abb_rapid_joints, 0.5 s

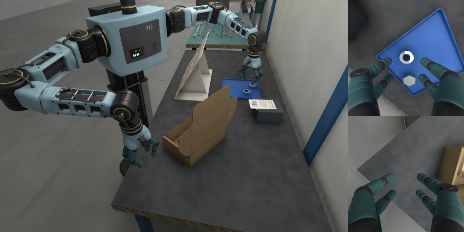R joints 78 69 -89 113 85 -79 -45, 427 -270 920, 0 9 -100, 1 100 9, 40, tips 19 -28 131, 19 28 131, -19 28 131, -19 -28 131. L joints 92 90 -108 102 87 -75 11, 390 478 900, 0 0 -100, -100 2 0, 52, tips 18 34 131, 19 -34 131, -19 -34 131, -19 34 131. Torso joints 723. Base. Camera 844 -472 1435, -60 51 -62, 68 73 -6
T_ROB_R: MoveAbsJ [77.9,69.0,-89.1,113.3,85.4,-78.7,-45.2], vmax, fine, tool0;
T_ROB_R: g_MoveTo 39.9;
T_ROB_R: Set_thumb [18.7,-28.3,130.9];
T_ROB_R: Set_index [18.6,27.8,131.2];
T_ROB_R: Set_middle [-18.6,27.8,130.8];
T_ROB_R: Set_ring [-18.6,-27.9,131.1];
T_ROB_L: MoveAbsJ [92.1,90.1,-107.8,101.5,86.9,-74.8,10.6], vmax, fine, tool0;
T_ROB_L: g_MoveTo 51.5;
T_ROB_L: Set_thumb [18.4,34.0,131.2];
T_ROB_L: Set_index [18.6,-33.7,130.8];
T_ROB_L: Set_middle [-18.6,-33.6,130.8];
T_ROB_L: Set_ring [-18.6,33.8,131.2];
Set_torso [722.5];
Set_base [0.0,0.0,0.0];

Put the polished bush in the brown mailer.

T_ROB_R: Set_thumb [18.7,-28.5,130.9];
T_ROB_R: Set_index [18.6,27.7,131.2];
T_ROB_R: Set_middle [-18.6,27.7,130.9];
T_ROB_R: Set_ring [-18.6,-27.8,131.2];
T_ROB_L: MoveAbsJ [89.6,88.6,-109.5,99.6,86.3,-70.6,10.8], vmax, fine, tool0;
T_ROB_L: g_MoveTo 43.3;
T_ROB_L: Set_thumb [18.4,28.0,130.2];
T_ROB_L: Set_index [18.6,-25.7,129.9];
T_ROB_L: Set_middle [-18.6,-25.6,129.8];
T_ROB_L: Set_ring [-18.6,24.8,130.2];
